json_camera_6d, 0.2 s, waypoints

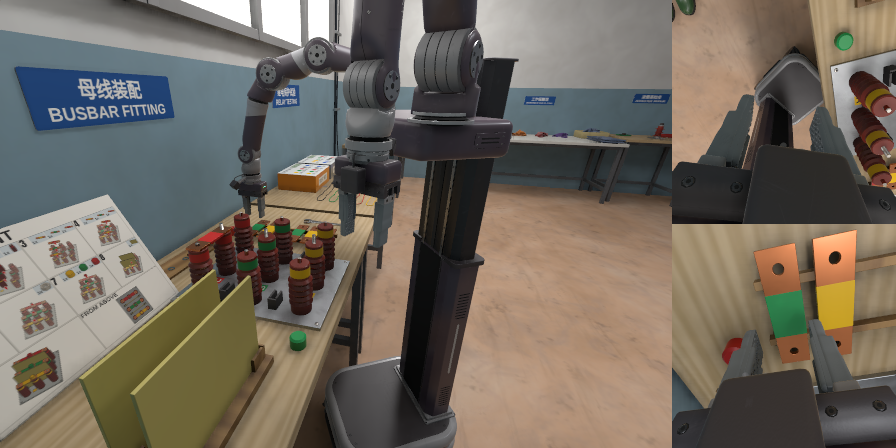R -307 -41 1182, -1 93 38, 96 11 -24, 47. L 46 14 520, -2 93 38, -77 -25 59, 56. Base. Camera 1351, 1 -92 -39
{"right": {"position": [-0.307, -0.041, 1.182], "rotation": [0.269, -0.362, 0.893, 0.963, 0.114, -0.244], "gripper": 0.047}, "left": {"position": [0.046, 0.014, 0.520], "rotation": [-0.643, 0.277, -0.713, -0.765, -0.255, 0.591], "gripper": 0.056}, "base": [0.000, 0.000, 0.000]}

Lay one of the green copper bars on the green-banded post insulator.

{"right": {"position": [-0.307, -0.031, 1.186], "rotation": [0.269, -0.364, 0.892, 0.963, 0.120, -0.241], "gripper": 0.047}, "left": {"position": [0.046, 0.014, 0.520], "rotation": [-0.643, 0.277, -0.714, -0.765, -0.255, 0.591], "gripper": 0.056}, "base": [0.000, 0.000, 0.000]}
